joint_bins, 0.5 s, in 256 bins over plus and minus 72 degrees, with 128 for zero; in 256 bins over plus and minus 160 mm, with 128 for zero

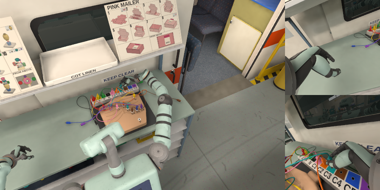R joints 122 67 -114 49 -10 68 145, 745 -249 94, -18 83 -53, 98 21 0, 2, tips 13 30 104, 13 51 105, 6 38 53. L joints 149 131 -81 124 142 -100 81, 428 363 200, 9 -41 -91, -98 -20 0, 16, tips 13 -19 104, 13 -59 105, 5 -36 62. Torso joints 61. Base. Camera -170 14 1096, 58 -28 -76, -44 -90 -2

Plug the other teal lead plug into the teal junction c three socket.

132 129 125 133 123 121 130 0 128 128 128 128 128 128 128 128 128 128 128 128 128 128 128 128 52 128 128 128 128 128 128 128 128 128 128 128 128 128
